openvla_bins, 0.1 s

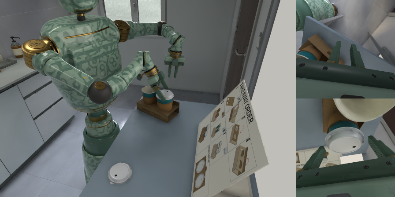R 87 -29 970, 52 77 37, 20 -53 83, 110. L 147 -141 1128, -7 86 51, 100 6 2, 25. Base. Camera 628, -5 -85 -53

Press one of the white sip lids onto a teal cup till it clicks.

128 128 128 128 128 128 254 128 128 128 128 128 128 57 128 128 128
